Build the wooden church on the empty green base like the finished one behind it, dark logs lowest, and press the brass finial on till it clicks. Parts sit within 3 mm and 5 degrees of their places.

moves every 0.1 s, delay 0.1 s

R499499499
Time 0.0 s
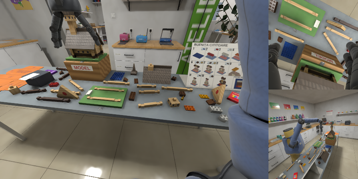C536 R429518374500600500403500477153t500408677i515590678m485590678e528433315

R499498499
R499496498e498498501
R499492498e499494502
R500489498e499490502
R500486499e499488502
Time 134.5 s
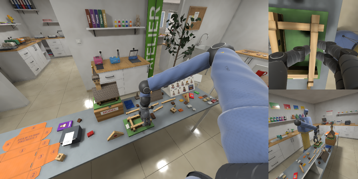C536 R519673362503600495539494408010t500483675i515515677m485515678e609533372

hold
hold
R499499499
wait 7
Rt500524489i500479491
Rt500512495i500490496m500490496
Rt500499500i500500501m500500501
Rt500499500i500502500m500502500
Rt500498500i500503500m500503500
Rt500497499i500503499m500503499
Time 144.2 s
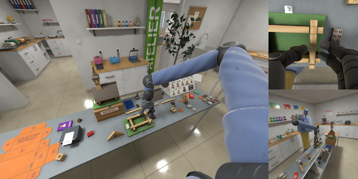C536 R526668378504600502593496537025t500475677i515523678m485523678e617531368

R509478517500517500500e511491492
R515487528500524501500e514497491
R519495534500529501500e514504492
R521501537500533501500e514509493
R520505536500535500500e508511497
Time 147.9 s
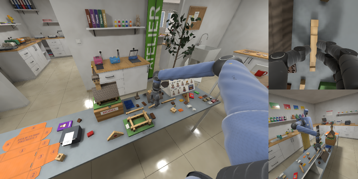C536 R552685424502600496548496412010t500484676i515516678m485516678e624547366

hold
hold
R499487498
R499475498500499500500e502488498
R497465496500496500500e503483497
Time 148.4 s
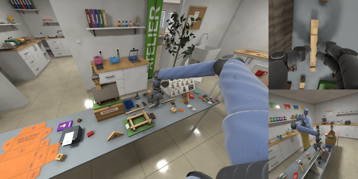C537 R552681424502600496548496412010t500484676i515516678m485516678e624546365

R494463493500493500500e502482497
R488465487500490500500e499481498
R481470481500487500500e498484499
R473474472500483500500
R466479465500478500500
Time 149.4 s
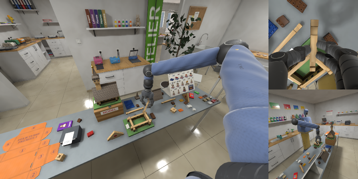C536 R525658396503600500593497464010t500484676i515516678m485516678e618529367

R453497452499466500500e462496516
R453497452499468499500e459497517
R454499453500472500500e456495515
R459505458500477500500e458501514
R466509465499482500500e463507512
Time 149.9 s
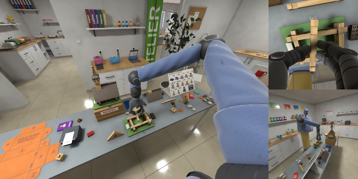C536 R501658372504600502598496521010t500484676i515516678m485516678e596525376

R478514476499488500500
R488516487499493500500
R496510495
R498503498500499501500
hold
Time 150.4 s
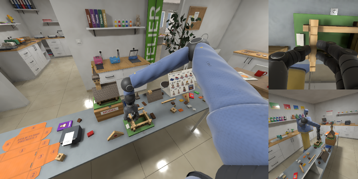C536 R493664363504600501593496536010t500484676i515516678m485516678e582529380

hold
R498503499500500499500
R496508499
R496510499t500526487m500478490
R499509500
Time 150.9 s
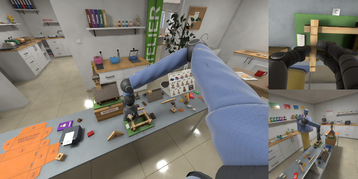C536 R492667363504600501593496537010t500484676i515516678m485516678e581530381

R500507499
R500506499
hold
hold
hold
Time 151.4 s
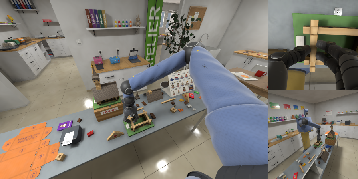C536 R492670363504600501593496537010t500484676i515516678m485516677e580533382

Rt500520491i500483493m500484493
Rt500507497i500494498m500494498
Rt500499500i500501500m500501500
Rt500498500i500502500m500502500
Rt500497500i500503500m500503500
Rt500497500i500504500m500504500
Rt500495500i500506500m500505500
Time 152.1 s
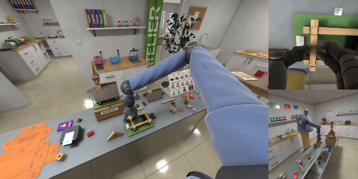C536 R492670364504600501593496537015t500481676i515518678m485519678e580533382

Ri500504500m500503500
Rm500502500
hold
R499497499t500499500
R499489499
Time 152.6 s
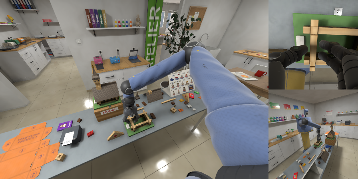C536 R492670363504600501593496537025t500476676i515523678m485523678e580533382

R500479500500502500500t500498500i500501500m500501500
R502474505500508500500
R504475513501516500500i500501500e512484494
R506483524500525500500
R508492533500531501500
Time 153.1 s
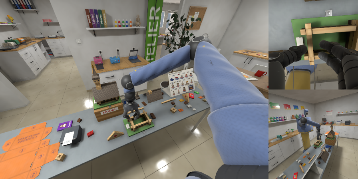C536 R493660368504600501598496521028t500474676i515524678m485524678e584527380

R510500535500534501500
R511504534500536500500
R509506532501536500500e512512499
R508507531501536500500e511512499
R508507531501536500500e511512499
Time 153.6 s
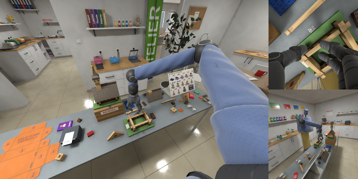C536 R498662386503600498591496459028t500474676i515524678m485524678e592531378

R509508533500536500500
R510508536500536500500
R510511536500534500500
R508513529501526499500
R505513517501516499500
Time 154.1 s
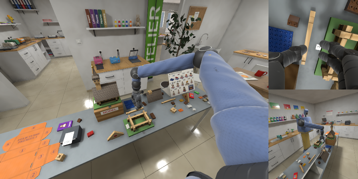C536 R503667403501600496552495415028t500474676i515524678m485524678e597538378

R501508507501507500500
hold
R500499498501500500500
hold
R499500499
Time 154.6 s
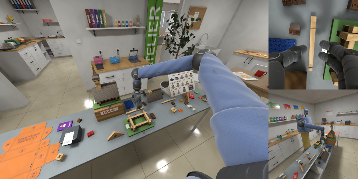C536 R505671408501600496539496408028t500474676i515524678m485524678e597542378

R500506500
R501514500e498508501
R501522499e496513502
R500526499t500504500i500495500m500496500e494515503
R499523499i500494500m500495500e495515502
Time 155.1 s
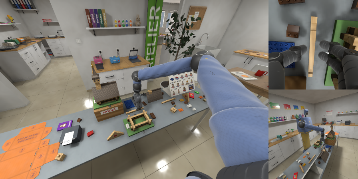C536 R505678408501600496539496408028t500474676i515524678m485524678e596545378

R499517499t500504500
R500507499t500504500i500494499m500495500
Rt500504500i500494499m500495500
R499499498t500504500i500495500m500495500
Rt500499500i500501500m500495500
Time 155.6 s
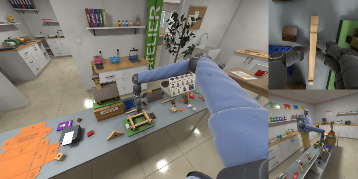C536 R505683408501600496539496408014t500480676i515516678m485517678e595548379

R499499499t500504499i500497499m500497499
Rt500515494i500488495m500489495
Rt500526488i500481492m500482492
Rt500528486i500479490m500480490
R500496499i500479491m500479491
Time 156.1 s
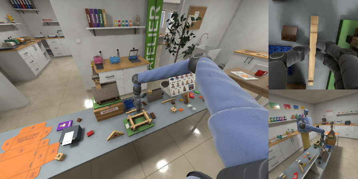C536 R505683408501600496539496408010t500482676i515515678m485515678e595548379

R499487499
R499476498
R500463497
R501455494
R502456489e510476494
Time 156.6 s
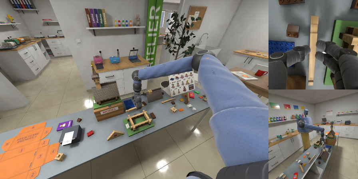C537 R505672407501600497539496408010t500482676i515514678m485515678e597543378

R504465483e510480494
R505476477
R506485470
R509494461
R510499457
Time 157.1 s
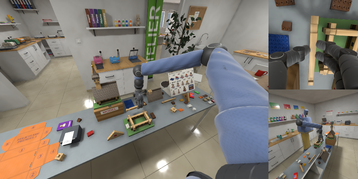C536 R508659396501600497539497408010t500482676i515514678m485515678e604534375

R509505465e513504495
R505508477
R501506489
hold
hold
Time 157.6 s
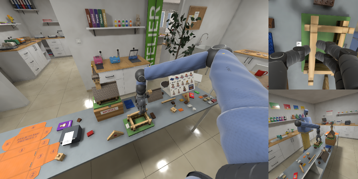C536 R511661383501600496539496408010t500482676i515514678m485515678e609535373

hold
R498503499499501500500
R497508500499502500500
R498510500499501500500
R499508499
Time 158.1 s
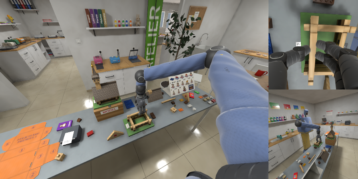C536 R511663383501600495538495407010t500482676i515514678m485515678e608537373

R499506499
R499505499
R499503499
hold
hold
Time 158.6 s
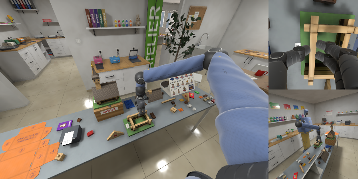C536 R511667383501600495538495407010t500483676i515515678m485515678e607539374

Rt500513495i500489496m500489496
Rt500500501i500499500m500499500
Rt500499500i500501500m500501500
Rt500498500i500503500m500503500
Rt500497499i500504500m500504500
Rt500495500i500507500m500507500
Rt500495500
Rt500498500
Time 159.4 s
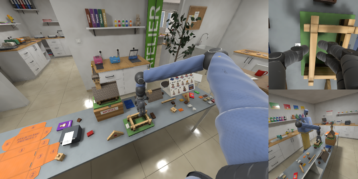C536 R511667383501600495538495407022t500477676i515521678m485521678e607539374

hold
hold
R500493499
R500484499
R502476500t500499501i500501500m500501500
R506473503e507480494
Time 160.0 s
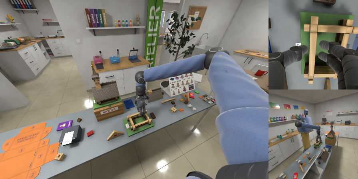C536 R511665383501600495538495408026t500475676i515523678m485524678e608538373

R514476509e509470491
R523483516e516474488
R533491522
R542498528
R547503531
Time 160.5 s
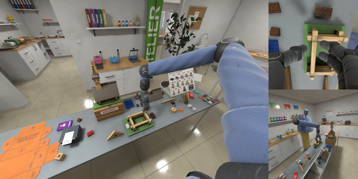C536 R521655390501600495538495408028t500474677i515524678m485524678e616527368

R549506533e527504485
R549507533501500499500
R548506533
R549506533
R549506534501499500500
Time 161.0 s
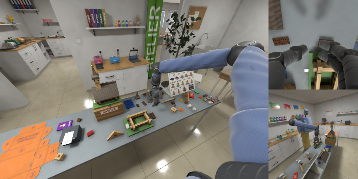C536 R543658406501600494538494408028t500474677i515524678m485524678e629530360

R550507534
R549508533
R549507533502500499500
R549507533
R547506532
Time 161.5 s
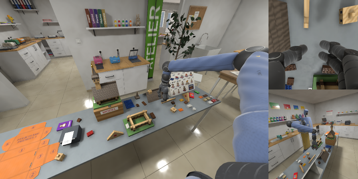C536 R572663426501600495539495408028t500474677i515524678m485524678e637534355

R543506530
R534508524e495506505
R521511515
R509508507
R502503501
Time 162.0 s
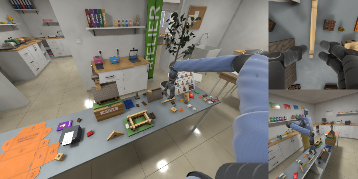C536 R593669440501600495539495408028t500474677i515524678m485524678e638537355

hold
hold
hold
R498506498
R496515496
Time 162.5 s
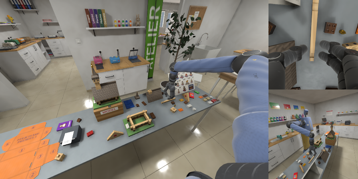C536 R594670441501600496539496408028t500474677i515524678m485524678e638538355

R497523496
R498526498t500505500i500496500m500496500
R499522499t500506500i500495500m500495500
R499516498t500506500i500495500m500495500
R500507499t500506500i500495500m500495500
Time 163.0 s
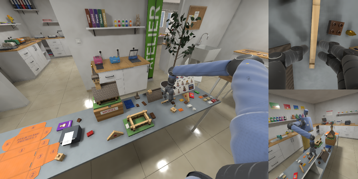C536 R593681440502600496539495408021t500478677i515522678m485522678e636544357

Rt500506500i500495500m500495500
R499497499t500506500i500495500m500495500
Rt500506497i500496498m500496498
Rt500516492i500488495m500488495
Rt500526486i500480491m500480491
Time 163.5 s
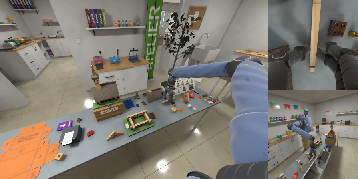C536 R593684440501600496539496408013t500483678i515518679m485518679e636545357

Rt500528485i500478490m500478490
Ri500477490
R499496499m500478490
R499487499
R499476498e500489499
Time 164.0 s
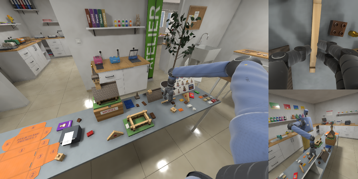C536 R593684440501600496539496408010t500485676i515517678m485517678e636545357

R497467494
R493463488
R487468479
R481476469
R474484459
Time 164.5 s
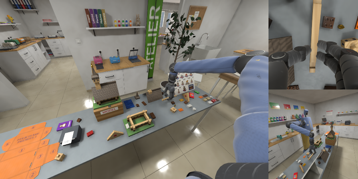C536 R590669435501600497539496408010t500485676i515517678m485517678e640537353

R468488451e512496489
R462491448e506497494
R457492447e502499498
R454493450e496498503
R451493452
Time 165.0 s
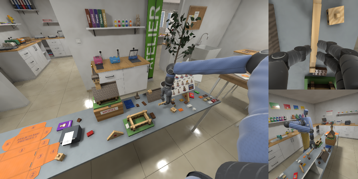C536 R573663411502600497539497408010t500485676i515517678m485517678e646535348

R448493454
R447492456e481497516
R446492457e476495519
R445492458e470497522
R445493459e468497523
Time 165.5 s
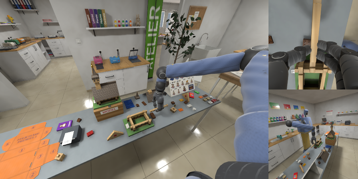C536 R546659388502600497538497408010t500485676i515517678m485517678e637532355

R444493459e461497525
R445493459e458496525
R446494460e457497524
R452499465e457501522
R460506471
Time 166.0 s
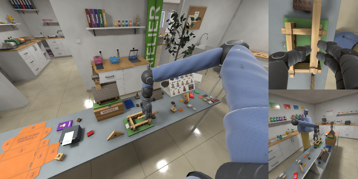C536 R518656367501600497539496408010t500485676i515517678m485517678e616529368

R473512480
R485516488
R494510495
R498503498
hold
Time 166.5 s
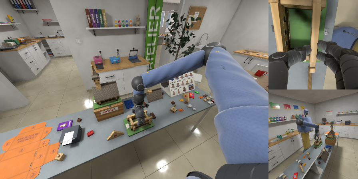C536 R506662358501600496539496408010t500485676i515517678m485517678e602533375

hold
R499500499
R499502498501500498500
R500504498502499497500
R499504498
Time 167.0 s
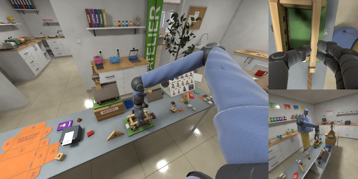C536 R506662358502600496538496408010t500485676i515517678m485517678e601534376

R499504499501500499500
R499504499
R500504499
R500504499t500526487i500477490
R499504499
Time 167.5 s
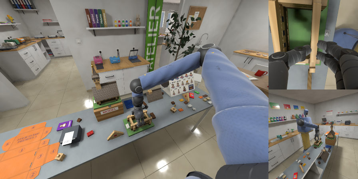C536 R506666358504600498539496408010t500485676i515517678m485517678e598535377

R499504498
R499504498
hold
R499498499
hold
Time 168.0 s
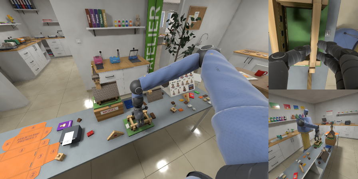C536 R506667357504600498539496408010t500485676i515517678m485517677e598537377

R500499499
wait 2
R499499499
Rt500523489i500480491m500481492
Rt500510496i500491497m500492497
Rt500499500i500501500m500501500
Rt500498500i500502500m500502500
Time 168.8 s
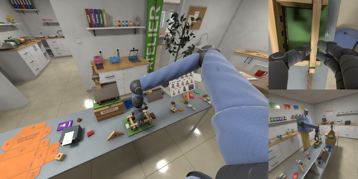C536 R506667357504600498539496408010t500485676i515517678m485517677e598537377

Rt500498500i500503500m500503500
Rt500497500i500504500m500503500
Rt500490500i500508500m500508500
Ri500506500
Rm500504500
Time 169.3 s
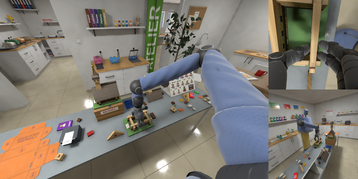C536 R506667357504600498539496408018t500480677i515521678m485521678e598537377

hold
hold
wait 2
R499496499
R499492499
R500486499
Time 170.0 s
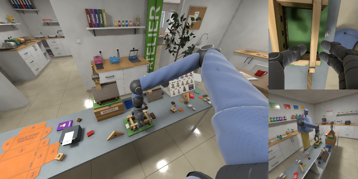C536 R506667357504600498539497408032t500472677i515526678m485526678e598536377

R500482499
R499478499
R499476498
R499479498e503483496
R499484498e500480496
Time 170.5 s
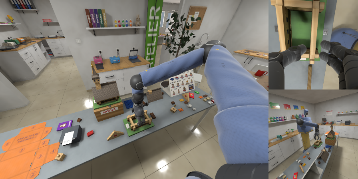C536 R506657357504600498539497408032t500472677i515526678m485526678e600531376

R499490500e500486497
hold
hold
hold
hold
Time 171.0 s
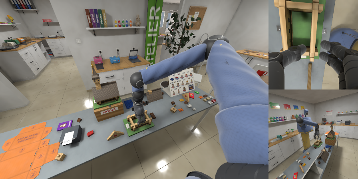C536 R506654358504600498539496408032t500472677i515526678m485526678e599525375

hold
R490499495t500501500i500499500
R480500491500500499500t500505499i500496499m500497500
R468501486500500498500t500502499i500498499m500499500
R458501482501500497500t500505498i500496499m500496499e443498514
R450501478501500497500t500498501i500501501m500501501
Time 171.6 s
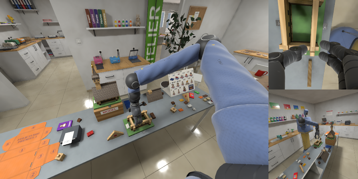C536 R499654355505600498539496408027t500475676i515524677m485525678e589525378

R446501476502500496500t500498501
R445502476502500496500
R446503477501500496500i500501500e423498502
R450502479501500497500e426484494
R457503481501500498500e438484491
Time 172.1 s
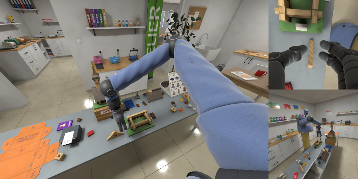C536 R472656343513599500538495408029t500474676i515525678m485525679e549524383

R470506486e460498494
R483509492500500500500
R494506497
hold
R499499499
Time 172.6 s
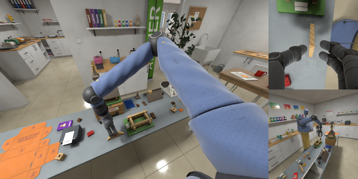C536 R459659338515599501538495408029t500474676i515525678m485525679e529522380

hold
hold
hold
hold
R500500499
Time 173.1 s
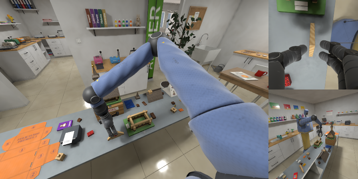C536 R459659338515599501538495408029t500474676i515525678m485525679e529522380

hold
hold
hold
R499506500
R500515500
R500525500
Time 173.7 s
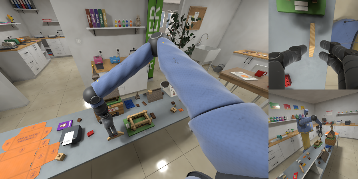C536 R459660338515599501538495408029t500474676i515525678m485525679e529523381

R499530500
R499533499
R499530499t500504500i500496500m500495499e494522502
R500523498i500495500m500494499
R500515499t500505500i500495500m500494500
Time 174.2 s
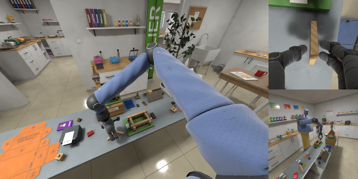C536 R459676338515599501538495408028t500474676i515524678m485525678e526535382

R500508499t500505500i500495500m500495500
Rt500504500i500495500m500495500
Rt500504500i500495500m500495500
Rt500502500i500495500m500495500
Rt500505498i500496498m500496498
